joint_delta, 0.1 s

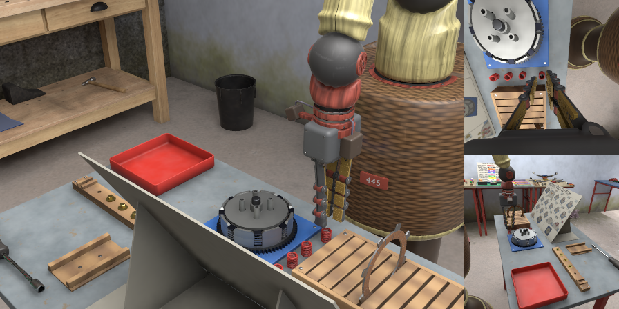R joints 0 5 45 111 0 20 -79, 428 3 64, 0 0 -100, -98 17 0, 22. Torso joints 271. Camera 1154 331 620, -71 -51 -49, -57 82 -3

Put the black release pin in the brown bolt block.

R508472476508439546528500
